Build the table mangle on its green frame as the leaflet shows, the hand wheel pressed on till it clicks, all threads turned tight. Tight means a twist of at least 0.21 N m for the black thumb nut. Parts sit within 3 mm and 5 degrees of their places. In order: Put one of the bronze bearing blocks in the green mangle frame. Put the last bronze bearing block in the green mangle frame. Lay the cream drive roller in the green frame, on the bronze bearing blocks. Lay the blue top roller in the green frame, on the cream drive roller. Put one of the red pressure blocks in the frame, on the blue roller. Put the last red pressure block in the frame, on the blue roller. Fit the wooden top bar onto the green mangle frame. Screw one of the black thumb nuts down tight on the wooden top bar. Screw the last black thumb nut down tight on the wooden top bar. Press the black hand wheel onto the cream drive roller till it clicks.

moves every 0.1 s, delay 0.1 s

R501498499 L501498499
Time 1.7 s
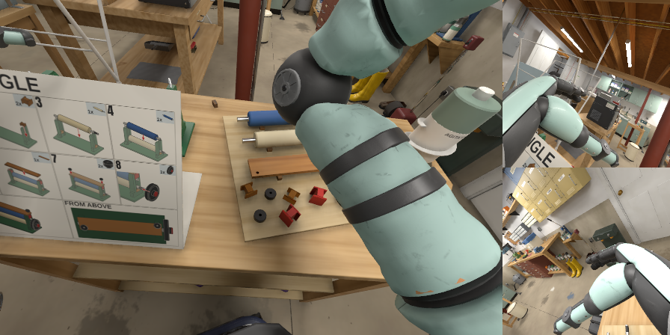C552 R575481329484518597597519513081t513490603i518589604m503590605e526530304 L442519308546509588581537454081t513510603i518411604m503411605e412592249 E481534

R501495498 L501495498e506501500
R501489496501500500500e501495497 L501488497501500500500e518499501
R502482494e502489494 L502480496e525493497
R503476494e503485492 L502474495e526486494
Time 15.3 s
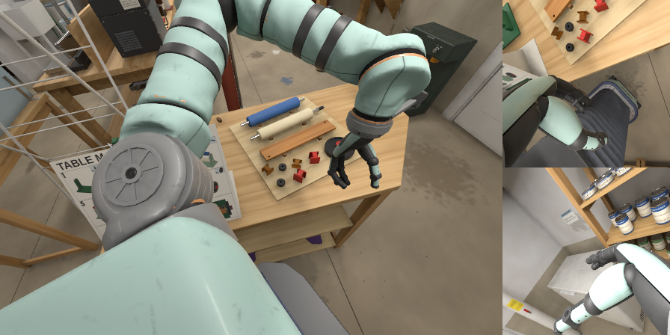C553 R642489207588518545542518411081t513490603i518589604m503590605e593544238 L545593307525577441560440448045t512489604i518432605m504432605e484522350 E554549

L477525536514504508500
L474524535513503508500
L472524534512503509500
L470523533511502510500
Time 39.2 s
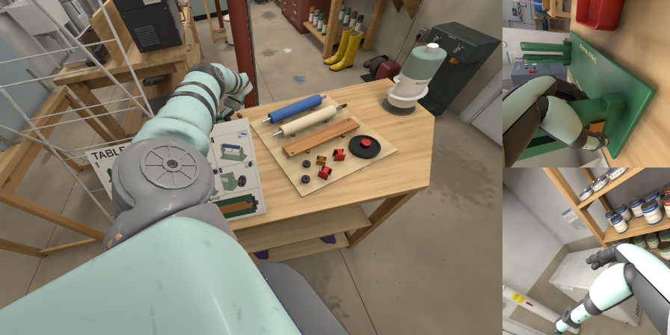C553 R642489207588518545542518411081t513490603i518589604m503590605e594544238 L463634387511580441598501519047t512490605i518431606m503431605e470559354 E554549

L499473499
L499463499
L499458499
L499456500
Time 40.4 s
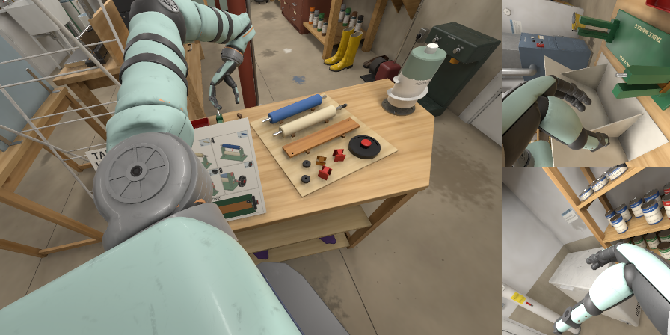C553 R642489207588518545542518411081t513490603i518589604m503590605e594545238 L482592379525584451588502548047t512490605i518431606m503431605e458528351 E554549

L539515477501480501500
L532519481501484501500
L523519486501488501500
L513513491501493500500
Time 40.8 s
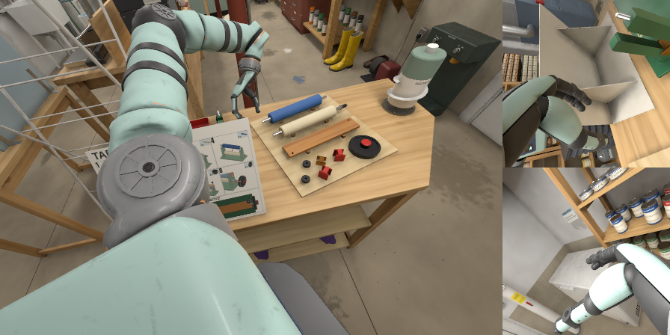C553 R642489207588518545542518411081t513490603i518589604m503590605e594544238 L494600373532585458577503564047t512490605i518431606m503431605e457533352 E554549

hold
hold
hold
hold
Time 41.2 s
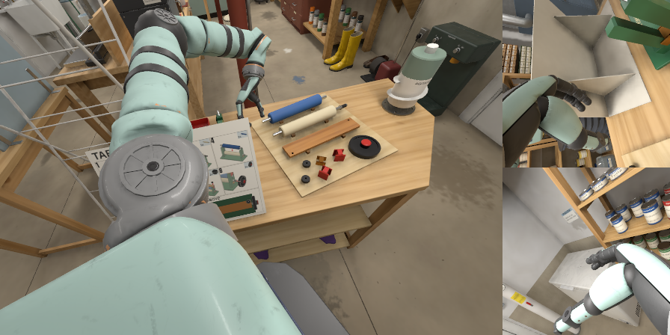C553 R642489207588518545542518411081t513490603i518589604m503590605e594544238 L495601372533585459575502566047t512490605i518431606m503431605e457534352 E554549

hold
L500499499
L501499499
hold
hold
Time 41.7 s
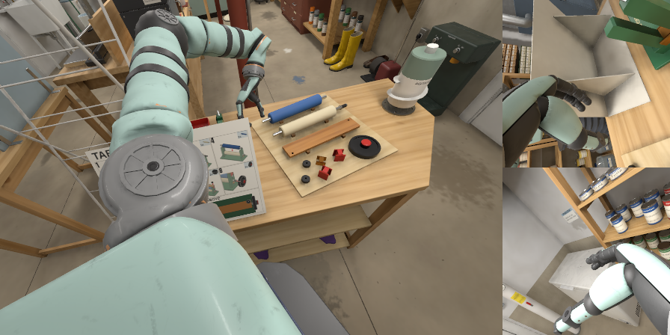C553 R642489207588518545542518411081t513490603i518589604m503590605e594545238 L495601372533585459575502566047t512490605i518431606m503431605e458534352 E554549

hold
B507497499
B520492498
B532487498
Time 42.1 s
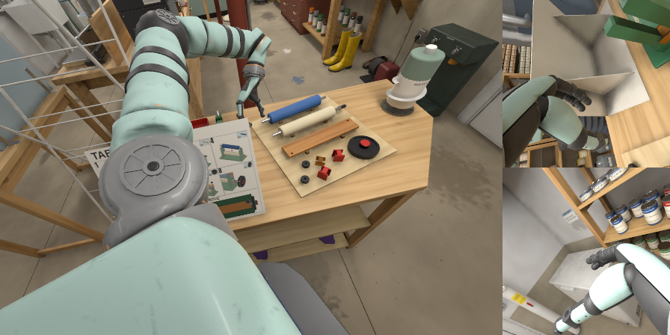C553 R642488207588517545542518411081t513490603i518589604m503590605e597545238 L497601372534585459575501566047t512490605i518431606m503431605e461535353 E554549

B536485498
B532486498
B520491498
hold
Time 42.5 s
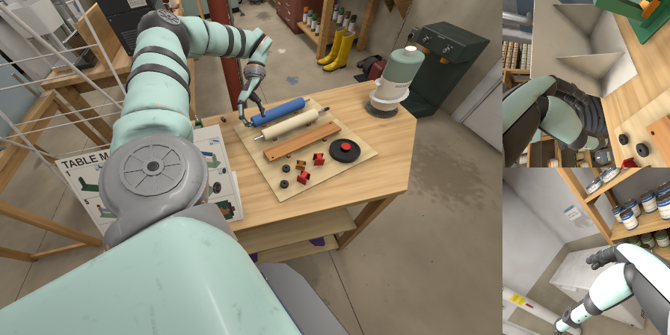C553 R641490207587519545542519411081t513490603i518589604m503590605e589544237 L493602372532585459575503566047t512490605i518431606m503431605e453534351 E554549

R482491494
hold
hold
hold
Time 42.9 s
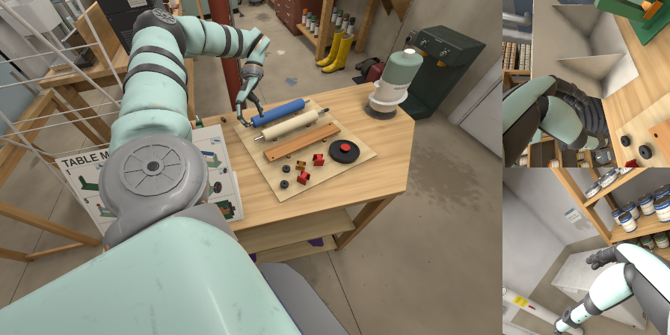C553 R641488207588517545542518411081t513490603i518589604m503590605e596544239 L496601372534585459575502566047t512490605i518431606m503431605e460535353 E554549

hold
hold
hold
hold
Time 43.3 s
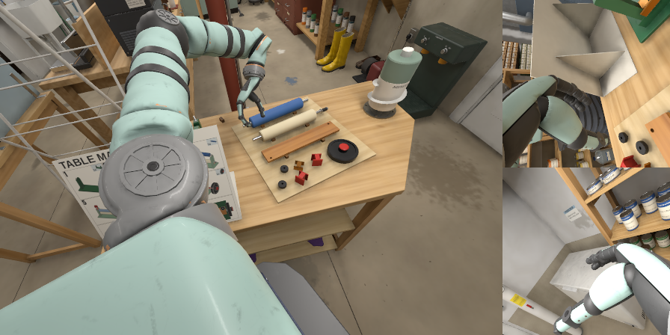C553 R641489207588518545542518411081t513490603i518589604m503590605e593544238 L495601372533585459575502566047t512490605i518431606m503431605e457534352 E554549

hold
L510506494501495501500t500498500m500501500
L521515488501491501500t501493499i500503499m500502499
L527521484502487501500t500498500i500500499m500501500
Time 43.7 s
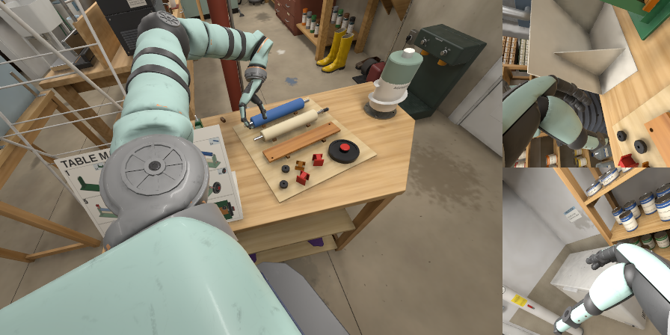C553 R642489207588518545542518411081t513490603i518589604m503590605e594545238 L499605370535586462571502571044t513489605i518432606m503432605e458536353 E554549

L530524481502484501500t500501500i500500499
L531525479502483501500i500499500m500499500
L532526479502483501500m500499500
L532526480502483501500
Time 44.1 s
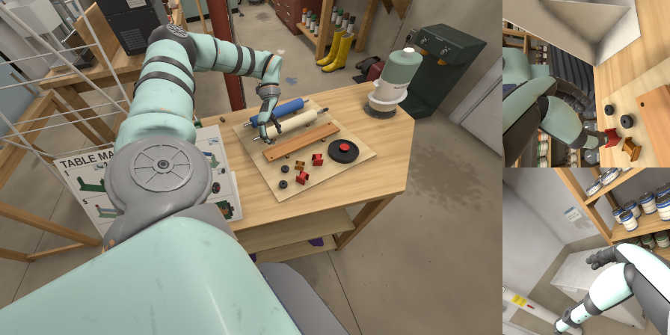C553 R642489207588518545542518411081t513490603i518589604m503590605e594544238 L514617362541588474551502586045t513489605i518432605m503432605e460542354 E554549

L531525481502484501500
L526520483502486501500
L519515487502489501500
L510507493
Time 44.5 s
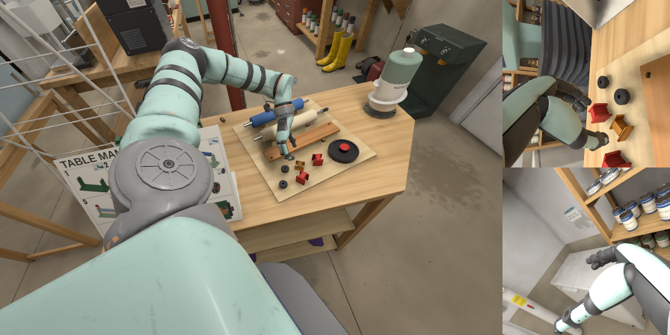C553 R642489207588518545542518411081t513490603i518589604m503590605e594544238 L525628356543589485532500595045t513489605i518432605m503432605e463547355 E554549

hold
L500498498
hold
L500501499
L503511498
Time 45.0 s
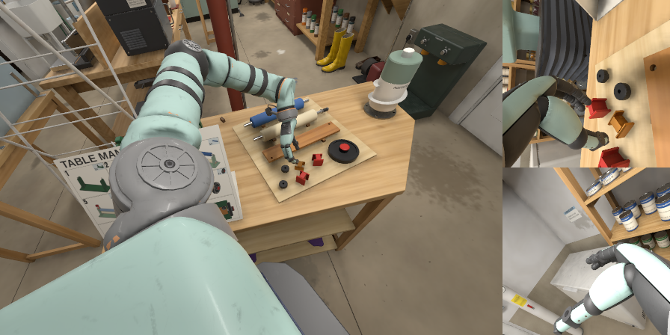C553 R642489207588518545542518411081t513490603i518589604m503590605e594544238 L526628355543589486531500595045t513489605i518432605m503432605e464548355 E554549

L506522497500499500500
L506523497
L505520498e514512500
L503516498
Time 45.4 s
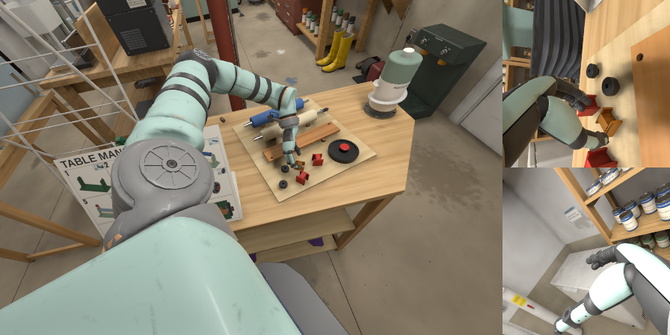C553 R642489207588518545542518411081t513490603i518589604m503590605e594544238 L528637355543589486531501595045t513489605i518432605m503432605e469554355 E554549

L502513498
L501507498
hold
hold
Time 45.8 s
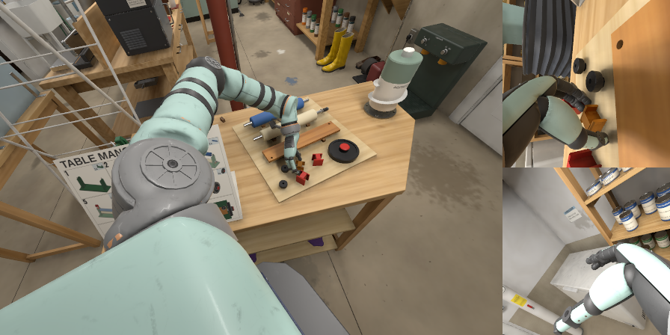C553 R641489207588518545542518411081t513490603i518589604m503590605e594544238 L529642355543589486531500595045t513489605i517432605m503432605e471557355 E554549

hold
Lt500497500i500503500m500503500
Lt500495500i500505500m500505500
Lt500495500
Lt500495500i501505500m500505500
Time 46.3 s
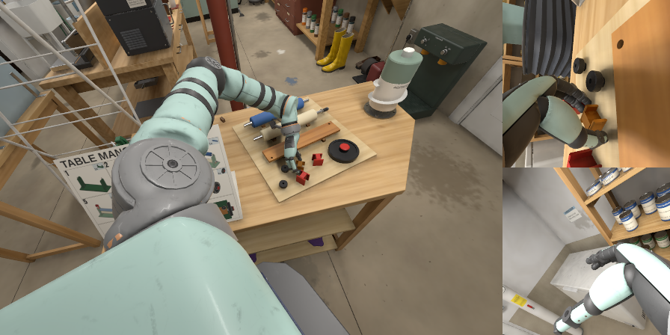C553 R642489207588518545542518411081t513490603i518589604m503590605e594544238 L529642355543589486531500595038t513486605i517434605m503436605e471557355 E554549

Lt500496500i501505500m500505500
Lt500496500m500505500
Lt500496500i500505500m500505500
Lt500495500i500505500m500505500
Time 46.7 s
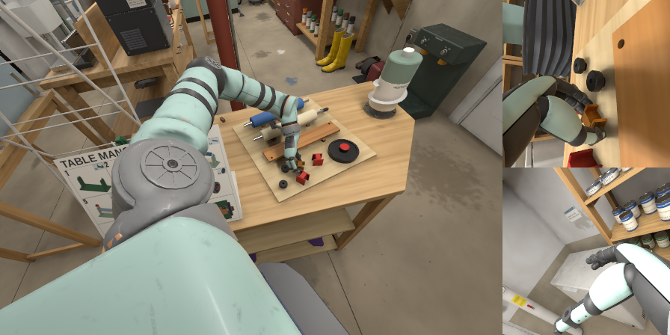C553 R642489207588518545542518411081t513490603i518589604m503590605e594544238 L529642355543589486531500595030t513482605i518437605m503441605e471557355 E554549

Lt500500499i500505500m501500500
Li500505500m500499500
Lt500501500i500505500
Li500506500
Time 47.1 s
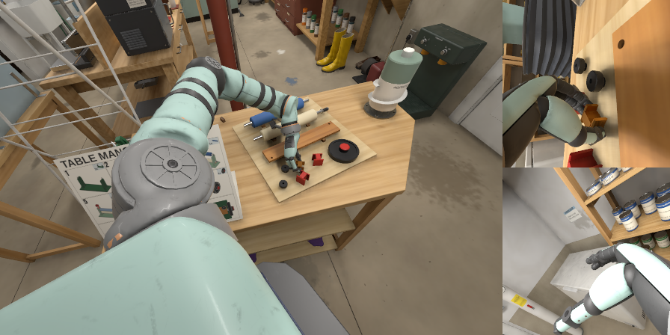C553 R642489207588518545542518411081t513490603i518589604m503590605e594544238 L529642355543589486531501595029t513482604i517441606m503441605e471557355 E554549

Li500506500
Li501507500
Lt500494499i500505499m500502500
Lt501488498i500507498m500504499
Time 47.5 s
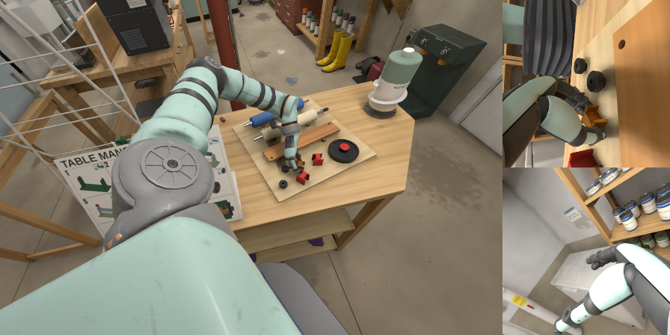C553 R642489207588518545542518411081t513490603i518589604m503590605e594544238 L529642355543589486531501595028t513483605i517443606m503441605e471557355 E554549

L500498500t501484496i500509496m500505498
L499486499i500510497
L498472499501501500500t501487497m500504499
L494463501501503500500t501490498i500509498
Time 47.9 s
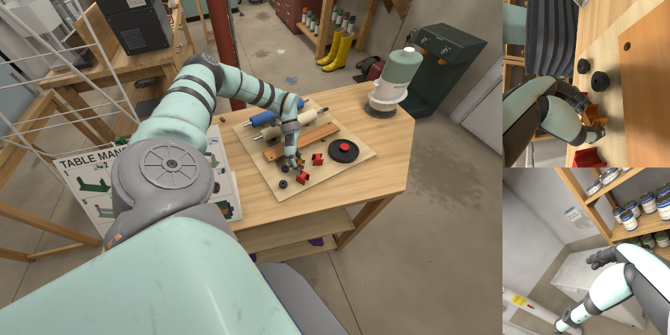C553 R641489207588518545542518411081t513490603i518589604m503590605e593544238 L528634354543589486532500595025t513480604i518443606m503442605e468552355 E554549

L489458503500505500500t501489498
L481458507499509500500t501487497i500510498
L475461511500512500500t501485496i499510497
L472463513500513500500i499511497m501505498
